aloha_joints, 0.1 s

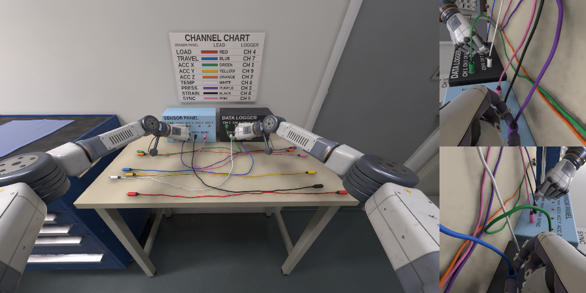R joints 85 28 -82 60 104 -37 -85, 796 -107 44, 74 1 -67, -1 100 0, 3, tips 18 34 106, 19 58 108, 6 45 63, -10 43 56, -22 42 51. L joints 89 35 -92 61 119 -35 -96, 791 178 40, 74 1 -67, -1 100 0, 3, tips 18 -34 106, 19 -58 108, 7 -45 63, -10 -43 56, -22 -41 51. Torso joints 552. Base. Head 0 34. Camera 140 0 432, 83 0 -56, 0 -100 0
[1.559, 0.612, -1.612, 1.069, 2.080, -0.603, -1.668, 0.03, 0.018, -0.034, 0.106, 0.019, -0.058, 0.108, 0.007, -0.045, 0.063, -0.010, -0.043, 0.056, -0.022, -0.041, 0.051, 1.481, 0.480, -1.439, 1.042, 1.812, -0.648, -1.492, 0.03, 0.018, 0.034, 0.106, 0.019, 0.058, 0.108, 0.006, 0.045, 0.063, -0.010, 0.043, 0.056, -0.022, 0.042, 0.051, 0.552, 0.000, 0.000, 0.000, 0.000, 0.588]

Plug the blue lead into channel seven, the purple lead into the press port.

[1.548, 0.592, -1.597, 1.030, 2.087, -0.611, -1.693, 0.00, 0.018, -0.038, 0.104, 0.019, -0.054, 0.106, 0.007, -0.045, 0.063, -0.010, -0.044, 0.056, -0.022, -0.041, 0.050, 1.474, 0.463, -1.429, 1.010, 1.817, -0.652, -1.516, 0.00, 0.018, 0.038, 0.104, 0.019, 0.053, 0.105, 0.006, 0.045, 0.063, -0.010, 0.043, 0.056, -0.021, 0.041, 0.052, 0.552, 0.000, 0.000, 0.000, 0.003, 0.590]
